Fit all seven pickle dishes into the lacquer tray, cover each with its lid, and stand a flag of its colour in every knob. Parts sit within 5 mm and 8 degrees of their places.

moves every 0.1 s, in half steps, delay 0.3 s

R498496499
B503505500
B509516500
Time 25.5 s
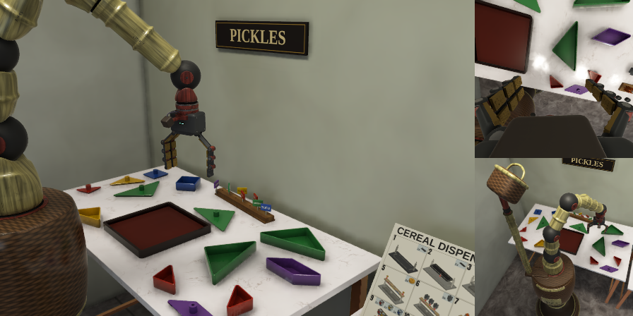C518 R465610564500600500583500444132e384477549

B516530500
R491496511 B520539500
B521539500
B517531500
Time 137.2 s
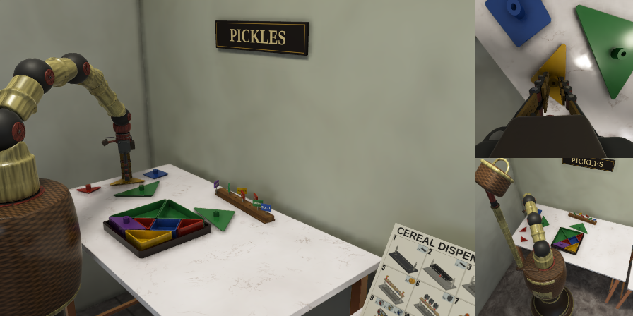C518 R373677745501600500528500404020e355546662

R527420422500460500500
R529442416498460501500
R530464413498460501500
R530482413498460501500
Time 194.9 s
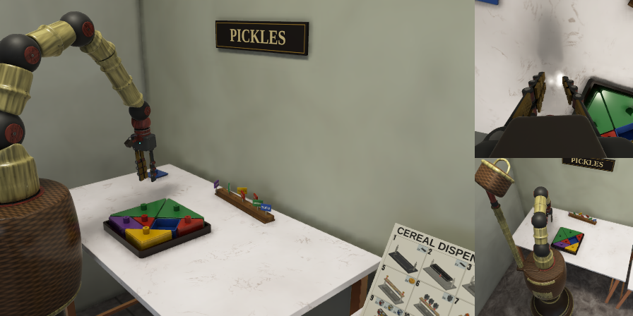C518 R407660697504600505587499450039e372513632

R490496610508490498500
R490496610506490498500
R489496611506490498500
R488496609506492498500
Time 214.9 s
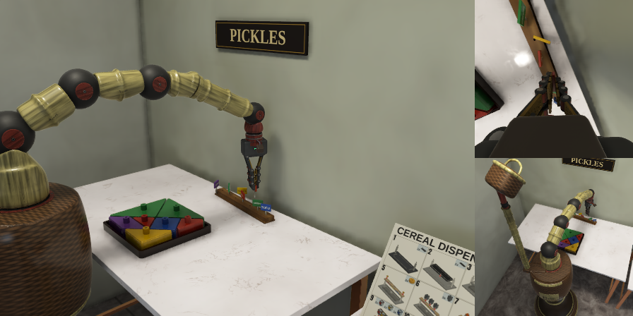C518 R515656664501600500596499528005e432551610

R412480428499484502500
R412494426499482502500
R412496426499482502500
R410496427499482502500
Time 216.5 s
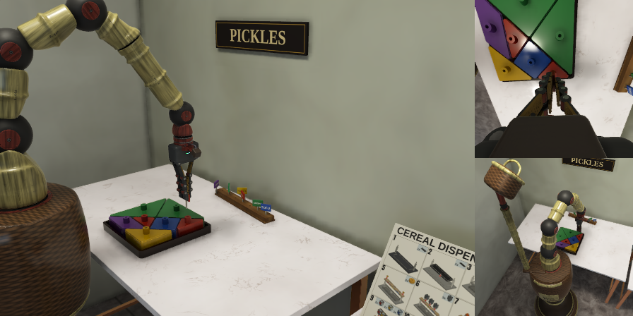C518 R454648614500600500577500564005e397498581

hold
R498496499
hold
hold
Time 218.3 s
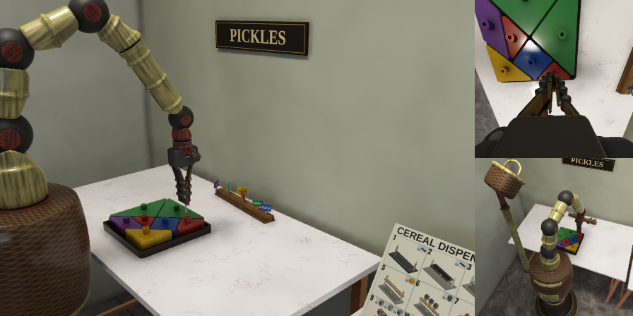C518 R454651614500600500577500564005e398499582

R501506496
R498508499
R498508499
R498508501
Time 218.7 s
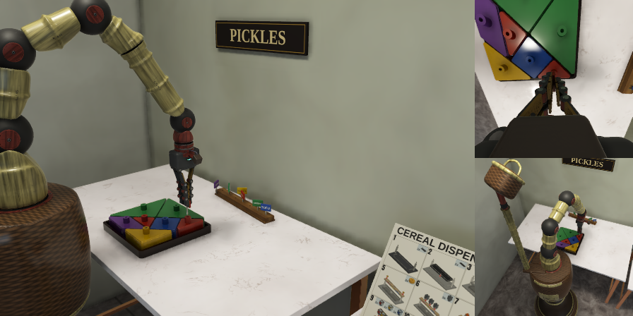C518 R456652613500600500577500564005e399500582

R498508501
R496508499
R498508499
R498508501
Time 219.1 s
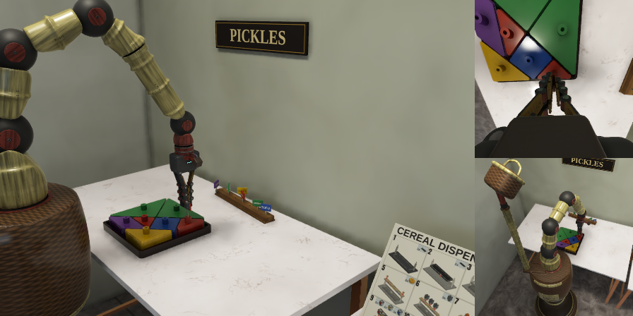C518 R456655613500600500577500564005e400502582

R498508501
R498508501
R498506499
R498502499500500500513
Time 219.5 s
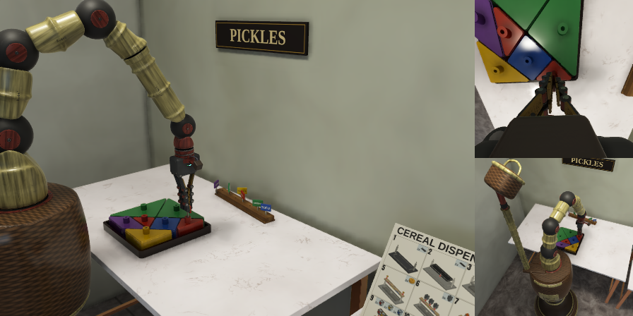C518 R456657613500600500577500564005e402503583

Re520498513
hold
hold
Re511502509
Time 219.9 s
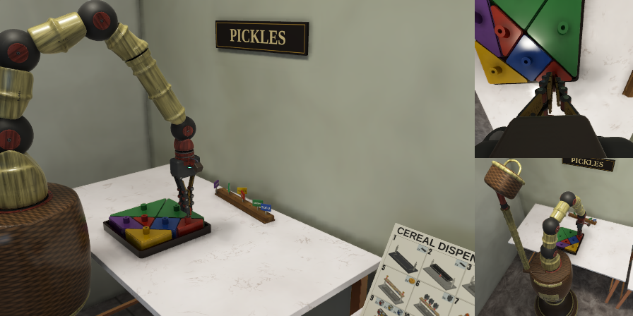C518 R456659613500600500577500564005e403504584

R496498499
hold
hold
hold
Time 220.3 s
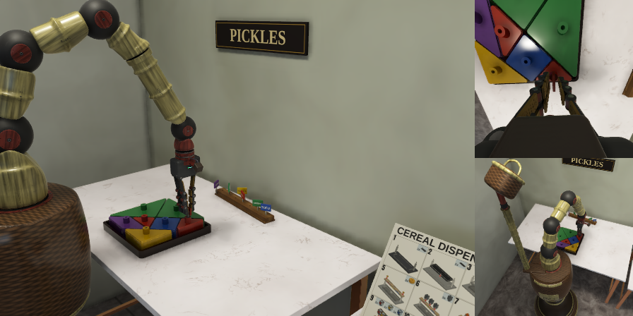C518 R456659613500600500577500564019e404503584

hold
hold
hold
hold
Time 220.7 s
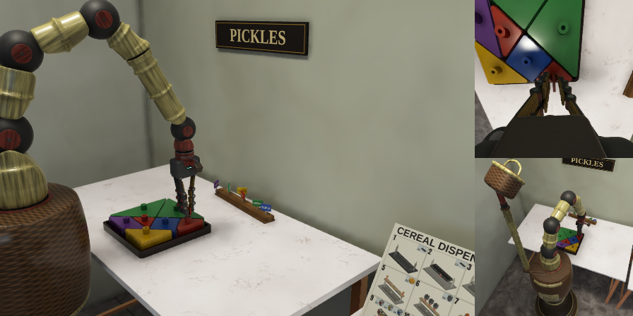C518 R456659613500600500577500564019e404504584

R498488501
R498478501
R498462499
R496456499
R498462501
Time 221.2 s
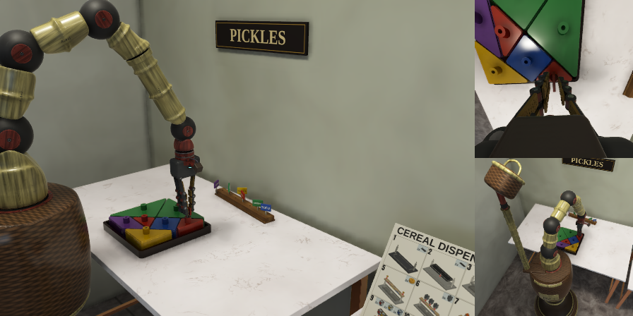C518 R456659613500600500577500564019e404503584

R499478504500504500500
R502492522500512500500
R508496544500520500500
R512498569500526500500
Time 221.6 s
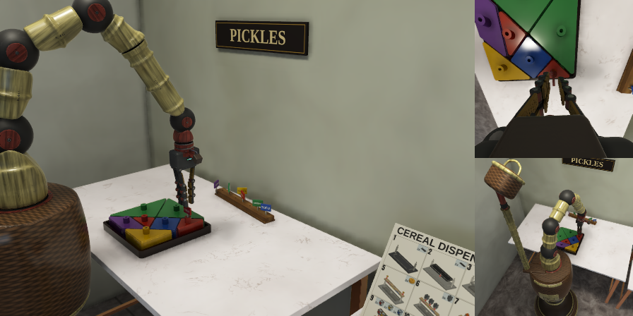C518 R456651613500600501577500564019e400499582

R518496590500530500500
R522496604500530500500
R520498606500532500500
R520498606502532499500
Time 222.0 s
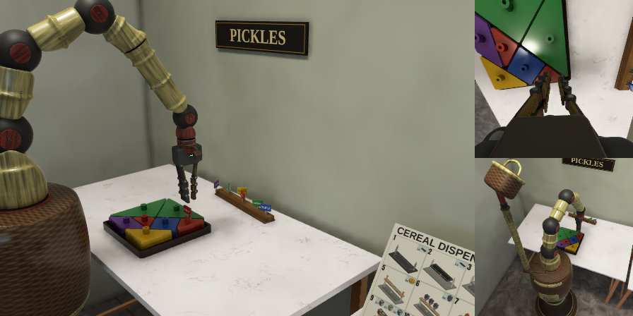C518 R458651621500600500584500554019e401501587

R520496606502532499500
R520496606502532499500
R523496608502532499500
R523498608502532499500
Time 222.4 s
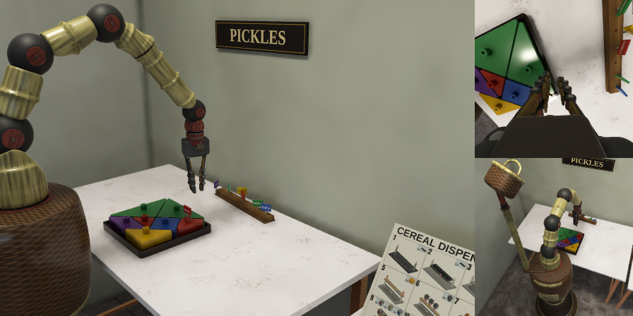C518 R463651644500600499594500533019e404508598

R523496608502532499500
R520498606502530499500
R520498604502530499500
R520504598502532499500
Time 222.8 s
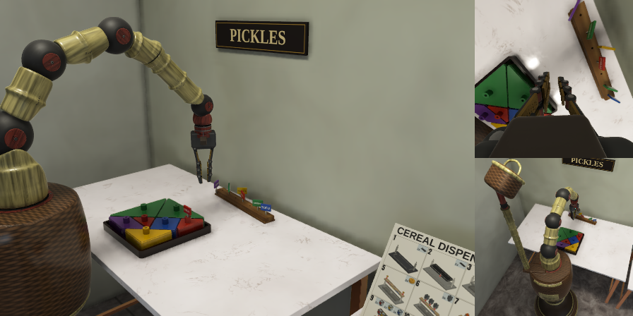C518 R468650667500600499600500510019e408517611

R520510590503532497500
R515524572503530497500
R511534555502528499500
R507538535502524499500
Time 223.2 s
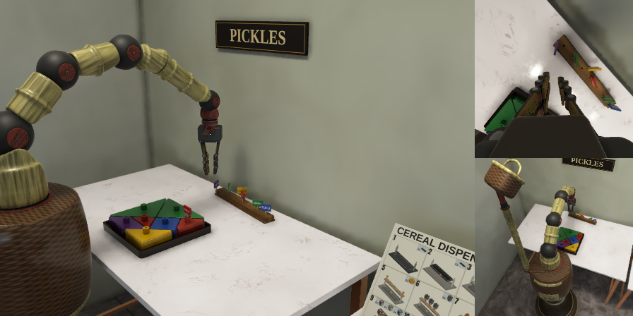C518 R474651692499600499599500484019e411535625

R503534520502516499500
R500520506502508499500
R500508500
R499500498
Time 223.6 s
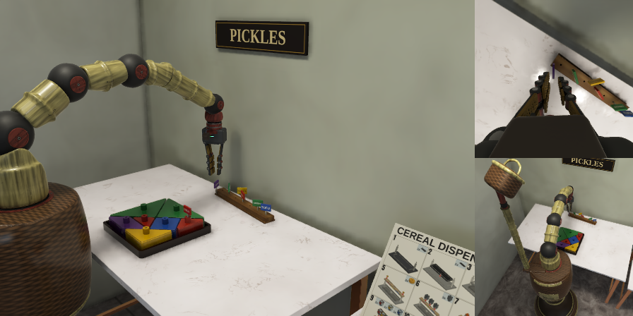C518 R477659703500600499594500465019e413548631

hold
hold
hold
hold
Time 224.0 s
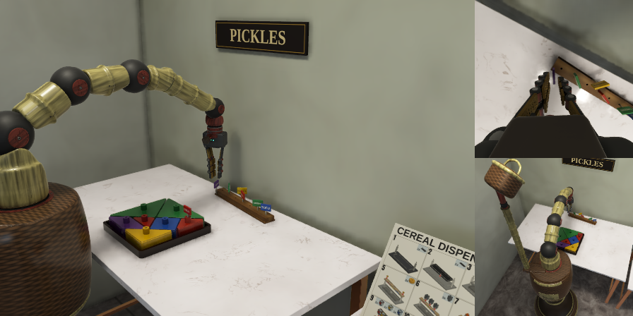C518 R477661704500600500593500463019e413549631

R499496496
R498496494
hold
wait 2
R499504498
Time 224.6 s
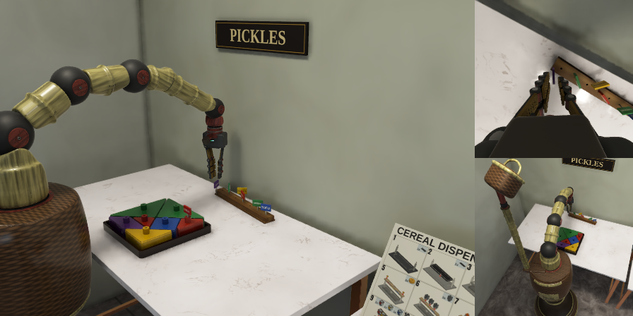C518 R477662704500600500593500463019e413549631

R499516498
R499526498500502500500
R499528498500502500494
R499522498
R497514497
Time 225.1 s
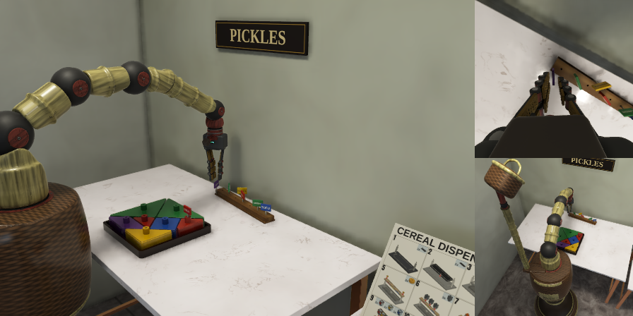C518 R477664704500600500593500463019e414550631

R497510497
R497508497
hold
hold
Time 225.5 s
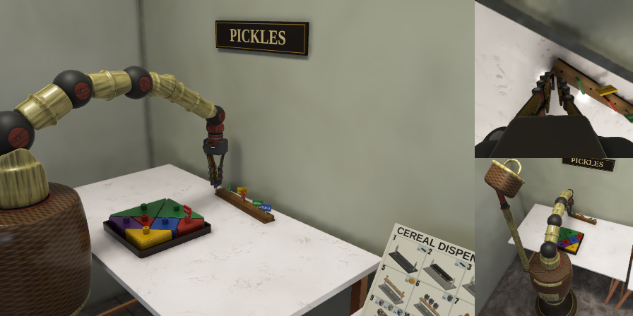C518 R477669704500600500593500463013e414555632

R499496498502500499487
hold
R497496497
hold
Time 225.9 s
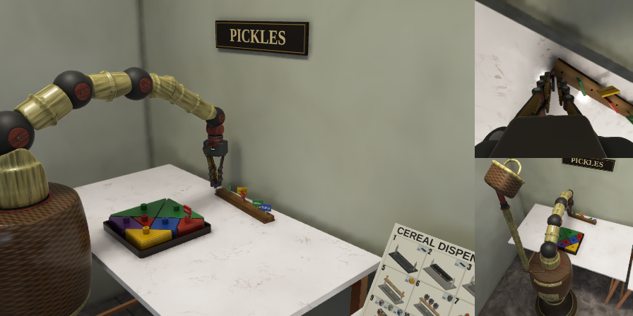C518 R477670704500600500593500463013e415555632

hold
hold
hold
hold
hold
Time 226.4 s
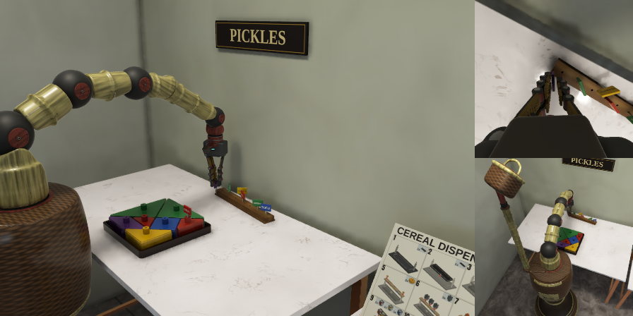C518 R477670704500600500593500463013e414555632

hold
hold
hold
hold
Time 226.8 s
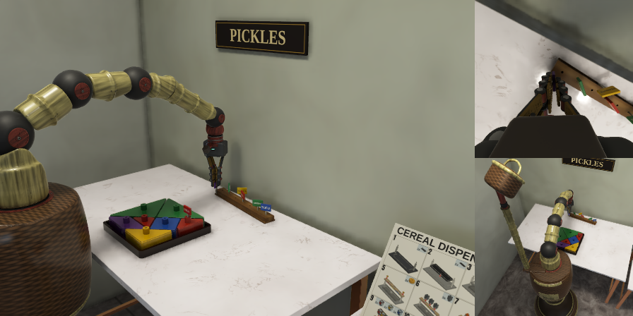C518 R477670704500600500593500463006e414555632

hold
R499490496
R499480496
R499456498
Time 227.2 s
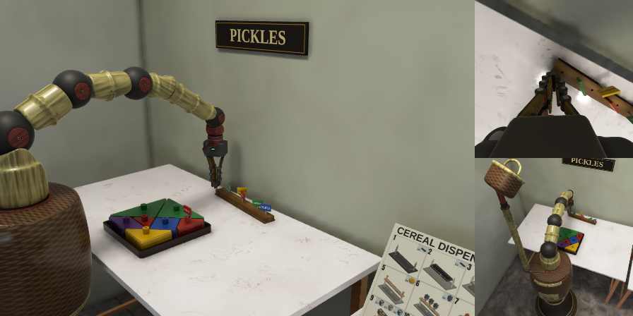C518 R477670704500600500593500463005e414555632

R497434497500502500500
R491414490500512500500
R482414480498524501500
R472426464498534501500
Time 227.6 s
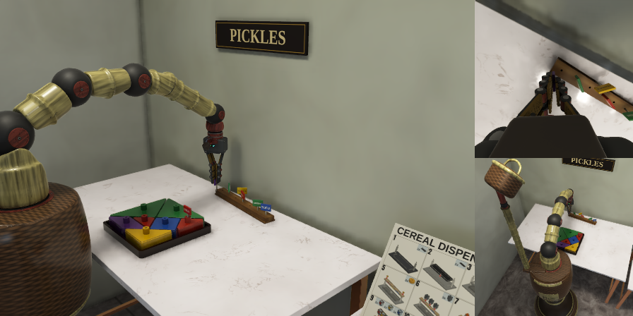C518 R477665704500600500593500462005e414552631

R460446451498538501500
R450468437500540500500
R446482430501538502500
R443494426499538502500
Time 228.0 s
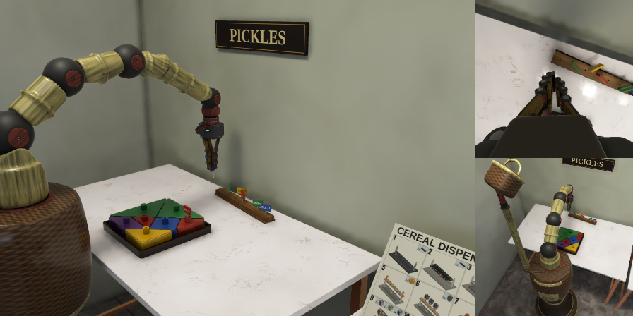C518 R473649699501600500584500446005e410537628

R443496426499540502500
R443498426499540502500
R443496426499538502500
R441496427498538501500
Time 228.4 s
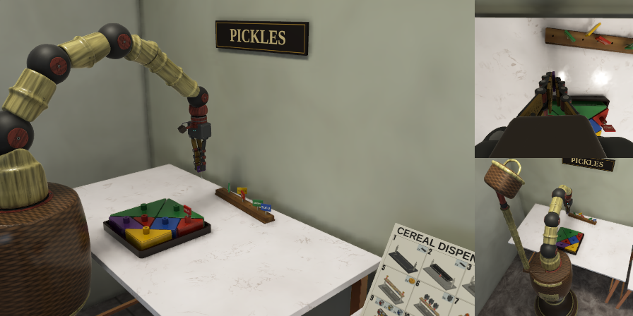C518 R461647684501600501565500424005e404520619

R443496426500540500500
R443496426500540500500
R443496426499538502500
R443498426499538502500
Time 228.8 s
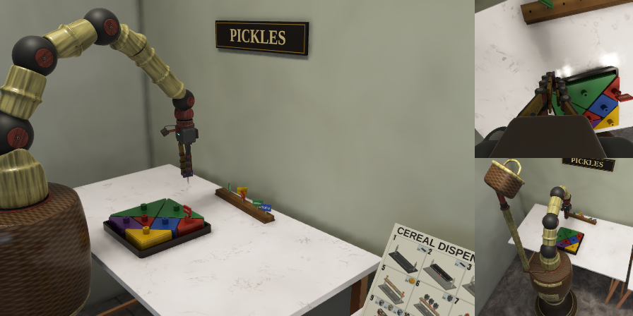C518 R449647669501600501541500409005e397509611

R443498426499538502500
R443496426498538501500
R443496426498540501500
R443498426501540502500
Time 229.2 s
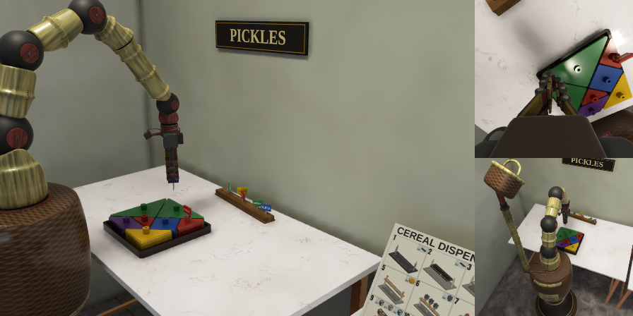C518 R435647652500600501510501401005e388499600

R443498426501538502500
R443496426498538501500
R443496428498538501500
R444498430499538502500
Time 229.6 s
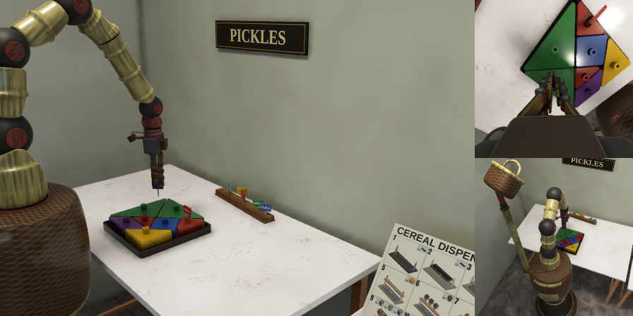C518 R425647639501600501485501401005e383494594

R446498432501540502500
R452496438500540500500
R459498447498538501500
R468498459498538501500
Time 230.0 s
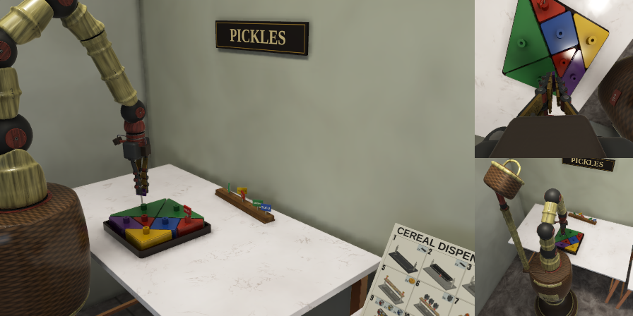C518 R413647624500600501458501409005e376489586

R477500469501538502500
R486508479501532502500
R492516486498524501500
R497516495
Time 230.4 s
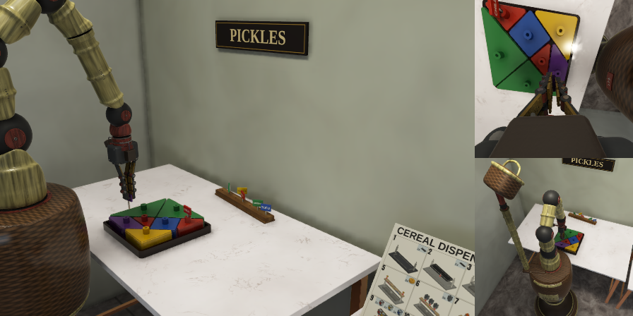C518 R405647615501600500434501425005e371486579

R499510498500504500500
hold
R499498496
hold
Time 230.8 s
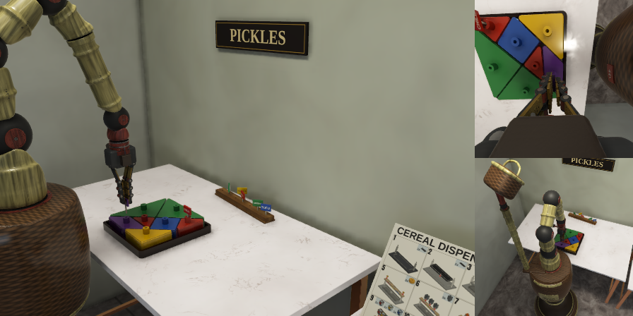C518 R403650613500600499424500435005e371487580

hold
hold
hold
hold
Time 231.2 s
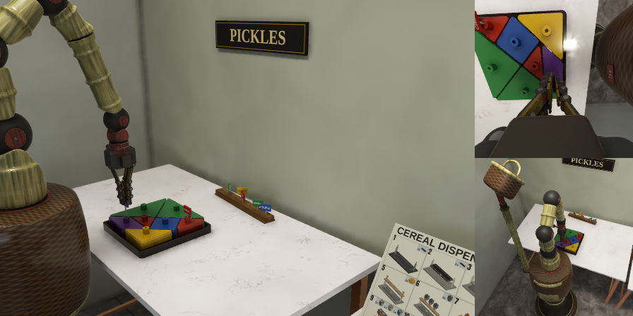C518 R403651612500600500423500436005e372487580

R502498499
hold
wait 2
R498498499
R496502501
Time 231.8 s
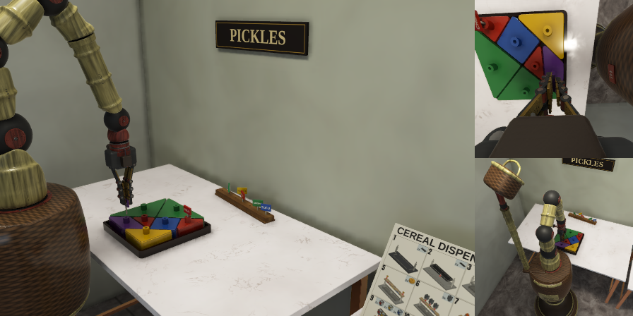C518 R403651613500600500423500436005e372487580

R495504503
R495506503
R494506502
R496508499
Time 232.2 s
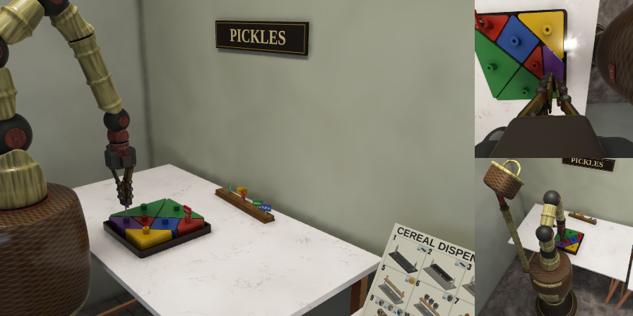C518 R403651613500600500423500436005e372488581

R498508499
R499510498
R499510498
R499508498
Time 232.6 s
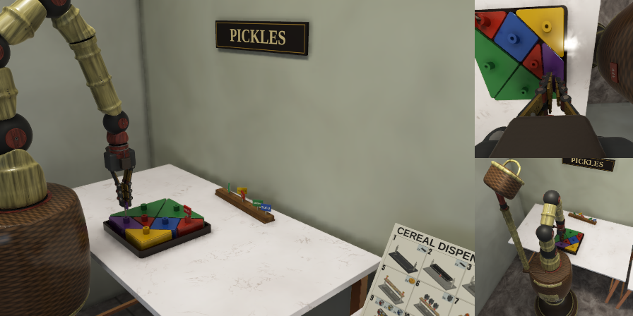C518 R402654614500600500423500436005e373489583

R499508498
R500508500
R500510500
R500510500
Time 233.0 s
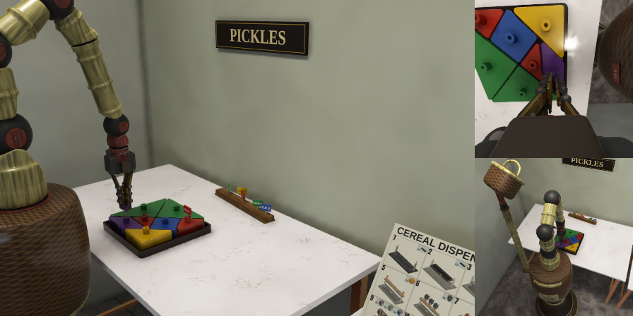C518 R402656614500600500423500436005e374490584

R499508498
R499504498
R499500498502500499513
hold
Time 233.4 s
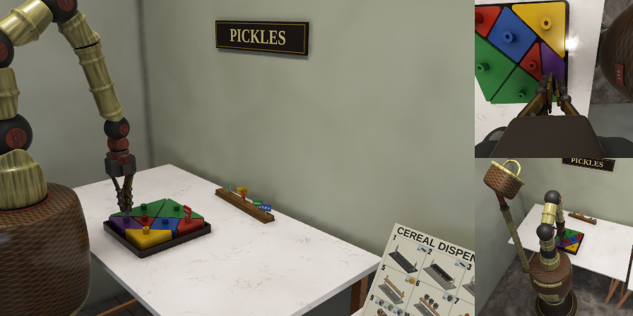C518 R402659614500600500423500436005e376492586

R499498498
hold
hold
hold
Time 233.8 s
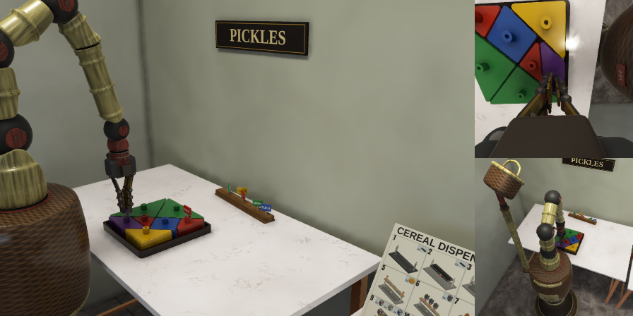C518 R402659614500600500423501436008e376493586

hold
hold
hold
hold
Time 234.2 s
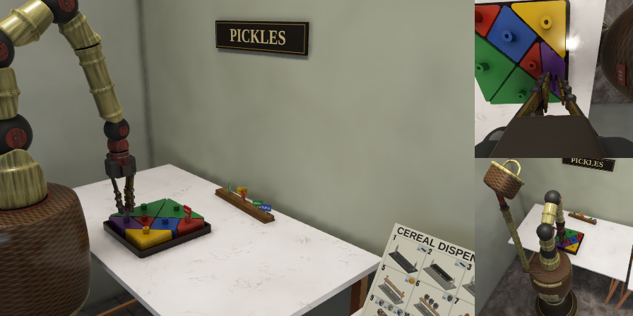C518 R402659614500600500423501436019e376493586

hold
hold
R499488498
R499478498500500500497
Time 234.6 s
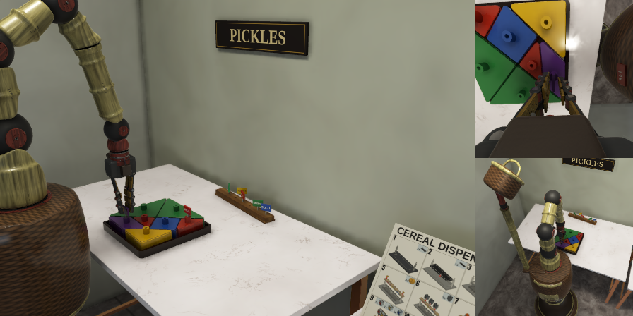C518 R402659614500600500423501436019e376493586

R499462498
R499456498
R502464499
R504480501
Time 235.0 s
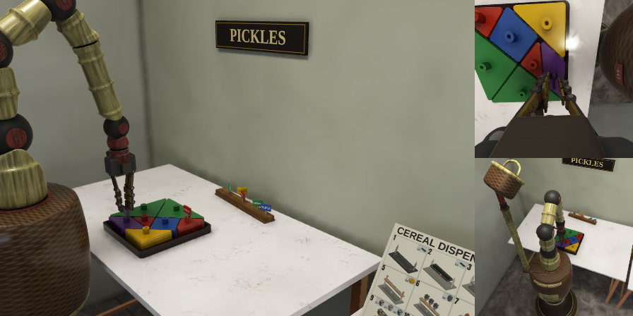C518 R402655614501600500423501436019e374490584

R522492513498496501500
R543496528500492500500
R565498542500488500500
R581498555500484500500
